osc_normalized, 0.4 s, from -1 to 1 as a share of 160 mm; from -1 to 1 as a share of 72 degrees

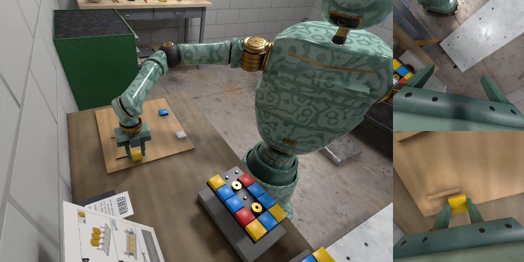R 486 -515 42, 0 1 -100, -72 69 0, 37. L 506 355 257, 0 0 -100, 0 100 0, 110. Base. Camera 882 -148 625, -70 -25 -67, -40 91 7

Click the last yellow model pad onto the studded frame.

[-0.020, 0.371, 0.300, 0.005, 0.000, 0.025, 0.98, 0.000, 0.000, 0.000, 0.000, 0.000, 0.000, -1.00, 0.000, 0.000, 0.000]
